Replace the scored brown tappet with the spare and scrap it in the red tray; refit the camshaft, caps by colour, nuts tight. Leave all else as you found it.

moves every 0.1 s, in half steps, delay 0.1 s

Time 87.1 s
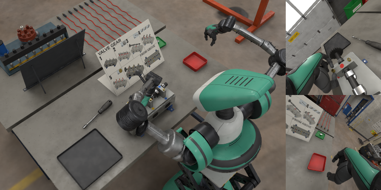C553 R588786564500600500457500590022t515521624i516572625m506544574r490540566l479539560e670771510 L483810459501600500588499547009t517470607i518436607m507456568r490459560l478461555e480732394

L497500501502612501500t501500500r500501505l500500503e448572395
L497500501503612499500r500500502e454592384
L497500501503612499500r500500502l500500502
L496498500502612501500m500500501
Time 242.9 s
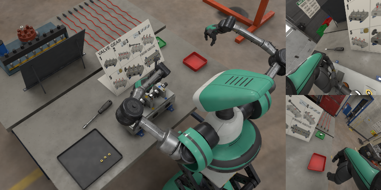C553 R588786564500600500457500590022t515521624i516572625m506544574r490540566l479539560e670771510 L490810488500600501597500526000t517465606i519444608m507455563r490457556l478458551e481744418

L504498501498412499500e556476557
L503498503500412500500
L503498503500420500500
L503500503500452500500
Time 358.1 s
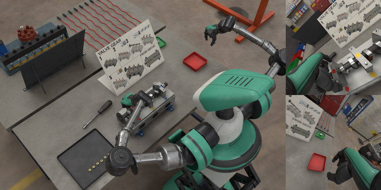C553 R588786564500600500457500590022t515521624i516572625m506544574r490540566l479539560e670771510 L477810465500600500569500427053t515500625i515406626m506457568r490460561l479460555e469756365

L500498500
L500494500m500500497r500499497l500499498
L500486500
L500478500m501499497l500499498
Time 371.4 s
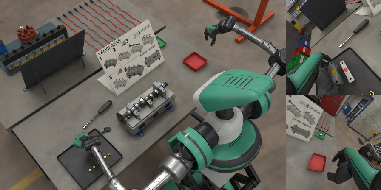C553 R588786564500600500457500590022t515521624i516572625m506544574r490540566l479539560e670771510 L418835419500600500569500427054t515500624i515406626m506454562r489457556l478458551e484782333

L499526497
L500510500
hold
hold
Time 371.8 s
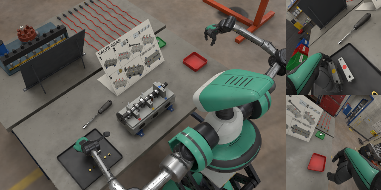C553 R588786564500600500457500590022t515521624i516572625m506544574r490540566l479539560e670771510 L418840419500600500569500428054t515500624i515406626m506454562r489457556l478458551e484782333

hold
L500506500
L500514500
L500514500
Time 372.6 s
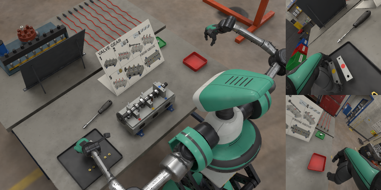C553 R588786564500600500457500590022t515521624i516572625m506544574r490540566l479539560e670771510 L418843419500600500569500428056t515501624i515405625m506454562r489457556l478458551e484781334

L500500500500500500500t500502500i500498500
Lt500502500i500498500
Lt500506500i500495500m500501502r500501501l500501501
Lt500507500i500495500m500502506r500501502
Li500496499m500502507r500502506l501502505
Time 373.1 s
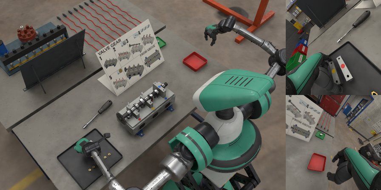C553 R588786564500600500457500590022t515521624i516572625m506544574r490540566l479539560e670771510 L418843419500600500569500428064t515507624i515399625m506455564r490458556l478459551e484781334

Lm500501507r500501504l501501504
Lm500500506r500501506l501502504
L501496498r500501505l501500504
L501476498
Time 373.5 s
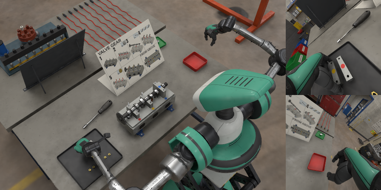C553 R588786564500600500457500590022t515521624i516572625m506544574r490540566l479539560e670771510 L418843419500600500569500428066t515510624i515400625m506457573r490460564l479461557e484781334

L504454501l500500502
L511434511r500500501l500500501
L521420518
L532414529
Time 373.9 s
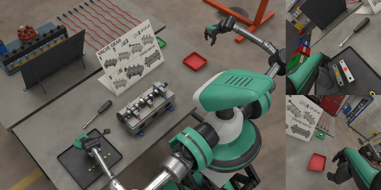C553 R588786564500600500457500590022t515521624i516572625m506544574r490540566l479539560e670771510 L420832421500600501569500428066t515510624i515400626m506457574r490460566l478461559e484781333

L542412535e491496512
L547412541e485494516
L548416542
L553424546
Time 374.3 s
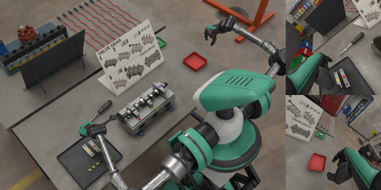C553 R588786564500600500457500590022t515521624i516572625m506544574r490540566l479539560e670771510 L430811429500600501569501428066t515510624i515400626m506457574r490460566l479461559e482779335

L559430552
L568444558
L573458562
L576474565
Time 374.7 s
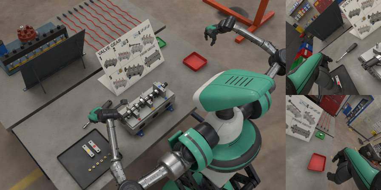C553 R588786564500600500457500590022t515521624i516572625m506544574r490540566l479539560e670771510 L444799441500600501569500428066t515510624i515400626m506457574r490460566l479461559e477774342

L579486568
L581494569e475460555
L581498569e476456559
L579498568e479454569
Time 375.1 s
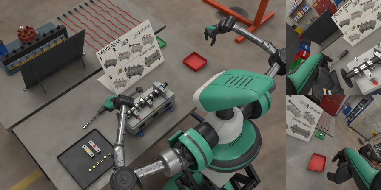C553 R588786564500600500457500590022t515521624i516572625m506544574r490540566l479539560e670771510 L462797456500600501569500428066t515510624i515400626m506457574r490460566l479461559e471765354

L581502569e481454574
L581500569500500500500
L581498569
L579500568
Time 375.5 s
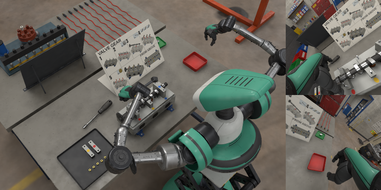C553 R588786564500600500457500590022t515521624i516572625m506544574r490540566l479539560e670771510 L477797469500600500569500428066t515510624i515400626m506457574r490460566l479461559e468757367

L579498568e505460596
L581500569e516456600
L579500568500500500500
L576500565
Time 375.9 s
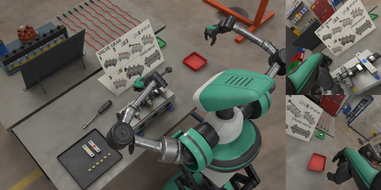C553 R588786564500600500457500591022t515521624i516572625m506544574r490540566l479539560e670771510 L497797485500600500569500428066t515510624i515400626m506457574r490460566l479461559e471747393

L573502562
L565506554e531482576
L553510546
L536518530
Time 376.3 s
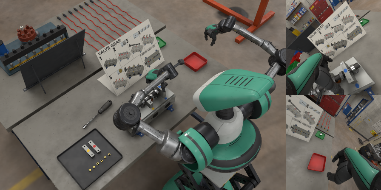C553 R588786564500600500457500590022t515521624i516572625m506544574r490540566l479539560e670771510 L511799497500600500569500428066t515510624i515400626m506457574r490460566l479461559e477743410

L520526516
L506522507
L502512501
hold
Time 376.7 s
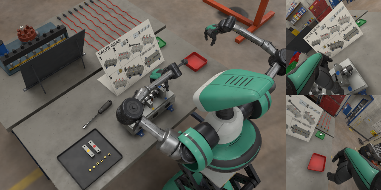C553 R588786564500600500457500590022t515521624i516572625m506544574r490540566l479539560e670771510 L514803500500600500569500428066t515510624i515400626m506457574r490460566l479461559e478745414

hold
hold
L498518499
L498534499500502500500
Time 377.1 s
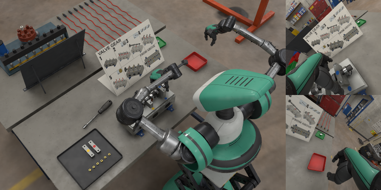C553 R588786564500600500457500590022t515521624i516572625m506544574r490540566l479539560e670771510 L514805500500600500569500428066t515510624i515400626m506457574r490460566l479461559e478745414

L500536500
L500526500
L501514498
L501504498
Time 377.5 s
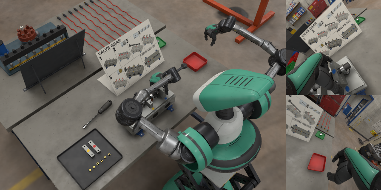C553 R588786564500600500457500590022t515521624i516572625m506544574r490540566l479539560e670771510 L514810500500600500568500427066t515510624i515400626m506457574r490460566l479461559e477748415

hold
Lt500495500i500497499
L500500500t500493501
Lt500494500i500498499
Lt500494500
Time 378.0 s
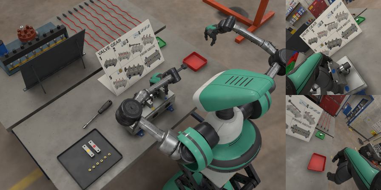C553 R588786564500600500457500590022t515521624i516572625m506544574r490540566l479539560e670771510 L514811500500600500568500427061t515504624i515400625m506457574r490460566l479461559e477748415

Lt500495500
Lt500498501i500499500
Lt500493501i500505501m500500499r500500499l500500499
Lt500487501i500510502m500500497r500500497l501500497
Lt500485501i500513503
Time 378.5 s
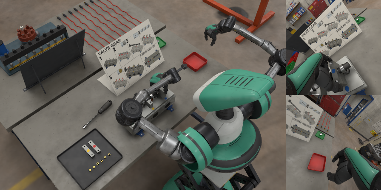C553 R588786564500600500457500590022t515521624i516572625m506544574r490540566l479539560e670771510 L514811500500600500568500427055t515500625i515402626m506457573r490460565l478461559e477748415

Lm500500497r500500497l501499497
Lt501485500i501513502m500500497r500500497
Lm500500497l500500498
Lm500500497r500500497l500500498
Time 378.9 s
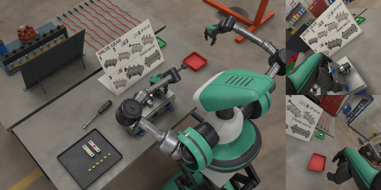C553 R588786564500600500457500590022t515521624i516572625m506544574r490540566l479539560e670771510 L514810500500600500568500427056t515501624i515404626m506456568r490460561l479460555e477748415

hold
L501500498i500510502m500500497r500499497l500499498
L501494498
L501486498m500500497r500499498l500499498
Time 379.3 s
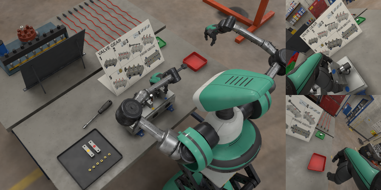C553 R588786564500600500457500590022t515521624i516572625m506544574r490540566l479539560e670771510 L514810500500600500568500427055t515500624i515404627m506456565r490459558l478460552e477748415

L500474500
L500468500e508482496
L500464500t501483501m500498499r500499499l500499499
L500462500
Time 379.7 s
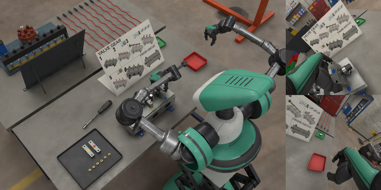C553 R588786564500600500457500590022t515521624i516572625m506544574r490540566l479539560e670771510 L514804500500600500568500427055t515500624i515404627m506456563r490459557l478459551e478745414

L497462497
L487464489r500498499
L468470471
L447478454
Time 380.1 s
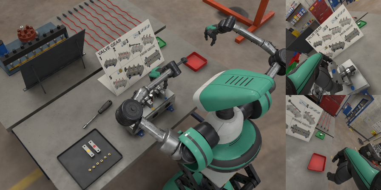C553 R588786565500600500457500590022t515521624i516572625m506544574r490540566l479539560e670771510 L511797497500600500568500427056t515500625i515404627m506454563r490457556l478458550e477743409

L433488441e470508416
L425494433
L422496430
L421498432
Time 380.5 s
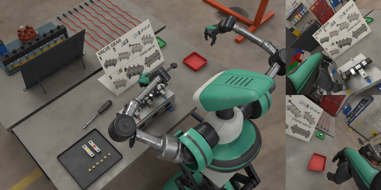C553 R588786564500600500457500590022t515521624i516572625m506544574r490540566l479539560e670771510 L495795483500600501568500427056t515500625i515404627m506454563r490456556l478458550e470748389

L423500433
L423500433e496534407
L421500432e504534410
L421498432
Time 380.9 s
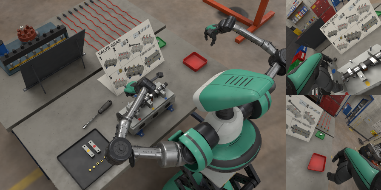C553 R588786564500600500457500590022t515521624i516572625m506544574r490540566l479539560e670771510 L477795469500600500568500427056t515500625i515404627m506454563r490456556l478458550e468756369

L421498432
L421500432
L423500433
L423500433
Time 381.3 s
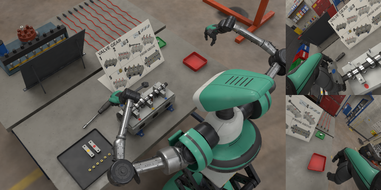C553 R588786564500600500457500590022t515521624i516572625m506544574r490540566l479539560e670771510 L460795454500600500568500427056t515500625i515404627m506454563r490456556l478458550e472766352

L421500432
L421506432
L424518435
L428530437
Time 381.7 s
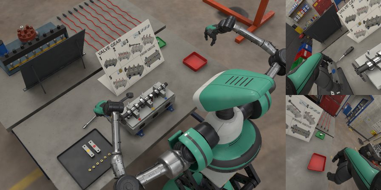C553 R588786564500600500457500590022t515521624i516572625m506544574r490540566l479539560e670771510 L443797440500600500569500427056t515500625i515404627m506454563r490456556l478458550e477773342

L429542439
L434554443
L439564447e524526475
L444570451e520524480
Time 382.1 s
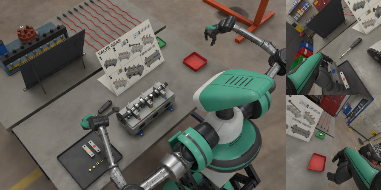C553 R588786564500600500457500590022t515521624i516572625m506544574r490540566l479539560e670771510 L428809427500600500568500427056t515500625i515404627m506454563r490456556l478458550e482779336

L445574452e516520485
L447572454e513514488
L450572456502498501500
L457566460
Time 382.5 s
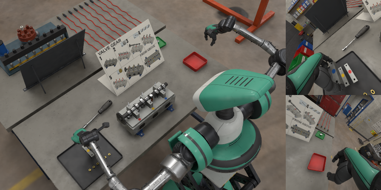C553 R588786564500600500457500590022t515521624i516572625m506544574r490540566l479539560e670771510 L417825418500600500569500427056t515500625i515403627m506454563r490456556l478458550e484782333

L465562468
L474554478
L485548488
L494538493
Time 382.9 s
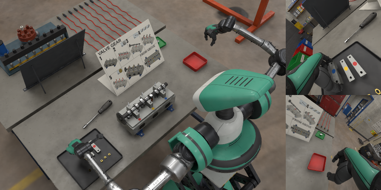C553 R588786564500600500457500590022t515521624i516572625m506544574r490540566l479539560e670771510 L411837413500600500569500428056t515500625i515404627m506454563r490456556l478458550e484782333

L499522497
L500508500
hold
hold
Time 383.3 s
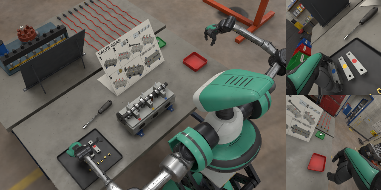C553 R588786564500600500457500590022t515521624i516572625m506544574r490540566l479539560e670771510 L410840412500600500569500428056t515500625i515404627m506454563r490456556l478458550e484782333

L502506501
L500512500
L500512500
L500508500t501487501i499507501
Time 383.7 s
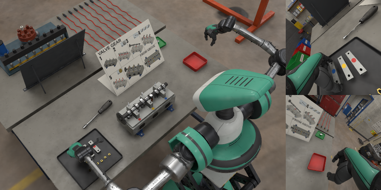C553 R588786564500600500457500590022t515521624i516572625m506544574r490540566l479539560e670771510 L410842412500600500569500428056t515500625i515404627m506454563r490456556l478458550e484782334

Lt501496500i500502500
L500500500500502500500t500501500i501500500
Li501499500
L500498500500500500500t500500501i500497499
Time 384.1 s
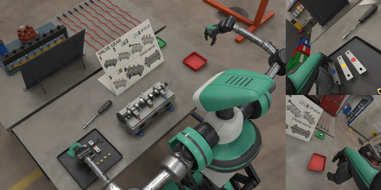C553 R588786564500600500457500590022t515521624i516572625m506544574r490540566l479539560e670771510 L410843412500600500568500427059t516503624i516404627m506454563r490456556l478458550e484781334

Lt500500501i500496499
Lt500502500
L503500499i500497499
hold
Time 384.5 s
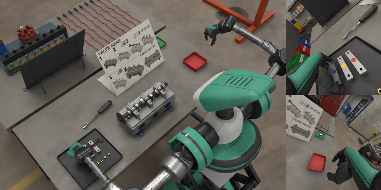C553 R588786564500600500457500590022t515521624i516572625m506544574r490540566l479539560e670771510 L411843412500600500569500427062t515505625i516401626m506454563r490456556l478458550e484782334

Lt500504499i500498499m500501505r500502504l501502504
Ll500501503
R499500497 L500496500t499497500i499496499m500502511r500503510l501502508
R488500487 L500478500t499489501m500501508
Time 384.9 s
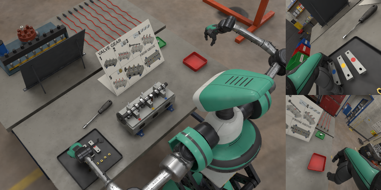C553 R588786564500600500457500590022t515521624i516572625m506544574r490540566l479539560e670771510 L411843412500600500569500427063t515507624i516402626m506456569r490459561l478460555e484782333

R475502476 L501458503t500486501
R458504463 L511438511498500499500t500494500
R445506452502498501500 L525428520496500499500t500498500i500506501m500500499r500500499
R434508441504494501500 L538422529492500499500t500494500i500512502m500500497r500500497l500500498
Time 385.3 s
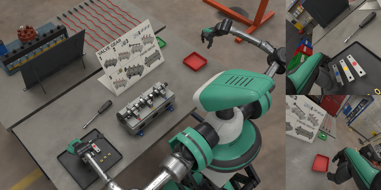C553 R581787558500600500457500590022t515521624i516572625m506544574r490540566l479539560e668770512 L412833414500600500569500427053t515496625i515399625m506457574r490460566l479461559e484781333

R429510433506490502500 L548422537490502498500t500496500i500502500m500500501r499500500l500500501
R424510429507488505500 L552424543490502498500t500492500i500501498m500500501r500500501l500500501
R422508428507488505500 L555428546488500498500t500491500i500499498
R422508428505488504500 L557428547489500496500t500491500i500502498
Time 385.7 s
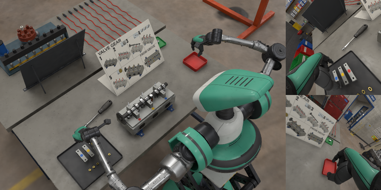C553 R565789544498600505451495587022t515521624i516572625m506544574r490540566l479539560e661767516 L423816421500600493568495427041t515489625i515409627m506457574r490460566l479461560e483779335

R422510428505488504500 L558430550489502496500t500492500i500506499
R422510428506488507500 L562436551490502498500t500498500i500509500
R424510429506488507500 L567444555490500498500t500498500i500511500
R424510429506488507500e425476517 L573456557489500496500t500498500i500511500e473460550
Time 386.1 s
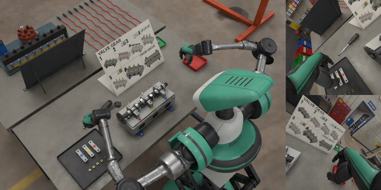C553 R546791527493599510443488581022t515521624i516572625m506544574r490540566l479539560e645763523 L438801433502599484568487428028t515481625i515419626m506457574r490460566l479461560e475772344

R424510429507488505500e420474515 L576468560489502496500t500497499i500502499e475452555
R422508428507486505500e415476511 L578480561490500498500t501489498i501507499m500500498r500499498l500500498
R422510430504488506500 L578492561490500498500t500500499i500502500m500500501r499500500l500501500
R422508430504488506500 L576500560t500497499i500508499m500500499r500500499l500500499
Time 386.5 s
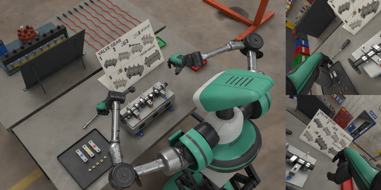C553 R529793512489599513436483575022t515521624i516572625m506544574r490540566l479539560e626758526 L455796446503597477568481429017t515474623i516427625m506457573r490460565l479461559e470763356

R424510429504488506500 L569508556t500505501i499500500m500500501r500500501l500500501
R430516431 L559518543498500499500t500503501
R433522439501498503500 L546528532i500498501e494484534
R444530449 L525536520e496494516
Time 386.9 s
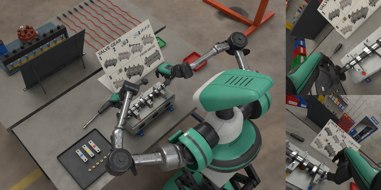C553 R513797498486598515433480571022t515521624i516572625m506544574r490540566l479539560e605756524 L468800456504597475567479429022t515479624i515427625m506457574r490460566l478461560e468758367

R457538460 L508538507
R470540472 L502528501
R480536480 L500512500
R489522489
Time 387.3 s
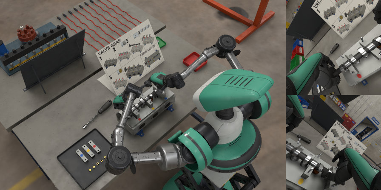C553 R505805492486598515433480571022t515521624i516572625m506544574r490540566l479539560e595758521 L469806457504597475567479429022t515479624i515427626m506457574r490460566l478461560e468759367

R497512497
hold
hold
hold
hold
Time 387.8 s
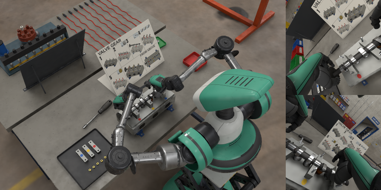C553 R504807491486598515433479571022t515521624i516572625m506544574r490540566l479539560e594759521 L469806457504597475567479429022t515479624i515427626m506457574r490460566l478461560e468759367

R502512501 L502516501
R504528501 L502530501
R501534503 L500536500
R499532502 L499534502
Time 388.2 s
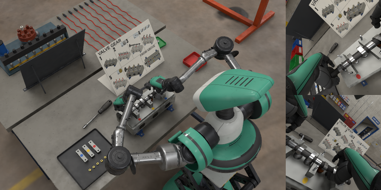C553 R505810491486598515433479571022t515521624i516572625m506544574r490540566l479539560e594760521 L469810457504597475567479429022t515479624i515427626m506457574r490460566l478461560e467761367

R500526500 L502530501
R501520498 L502520501
L500510500
hold
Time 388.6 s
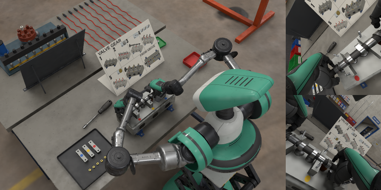C553 R505816491486598515433479571022t515521624i516572625m506544574r490540566l479539560e593763521 L469816457504597475567479429022t515479624i515427626m506457574r490460566l478461560e467763367

R502500501 L501500498
Rt500503500i500499500 Lt500497500i500504500
R500500500t500505500i500496500 Lt500495500i500506500
Lt500495500i500506500
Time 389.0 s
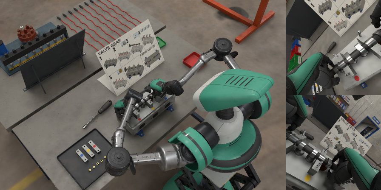C553 R505816492486598515433479571020t515522624i516572625m506544574r490540566l479539560e593763522 L469816457504597475567479429019t515477624i515429626m506457574r490460566l478461560e467763367

Rt499504500i499496500 Lt500495500i500506500
Rt499504500i499496500 Lt500496500i500506500
Rt500504500 Lt500496500i500506500
Rt500504500i500496500 Lt500496500i501506500
